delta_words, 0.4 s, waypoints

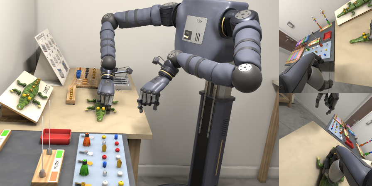R -97 515 1383, 0 100 -4, 7 -4 -100, 0, tips 17 43 104, 19 53 106, 7 44 68, -10 41 61, -22 40 55. L 71 424 1189, 0 100 0, 81 0 59, 34, tips 15 -13 124, 15 -80 125, 6 -43 74, -10 -41 66, -21 -39 60. Base. Camera 527, 3 29 96, 100 -9 0

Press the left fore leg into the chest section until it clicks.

R left 20 up 21 near 2 tipaway 0t502508495i502491495m500500504r500499504l500500504 L left 2 tipaway 0t500500500i500500500m500499499r500500499l500500500 B500500500
